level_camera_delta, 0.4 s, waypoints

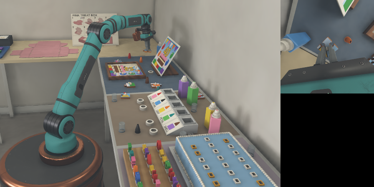R 76 618 2224, 13 99 -2, -58 6 -82, 12. Base. Camera 710, 1 41 91, 100 -2 0

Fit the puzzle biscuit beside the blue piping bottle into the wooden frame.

R472495455500558500497 B500500500
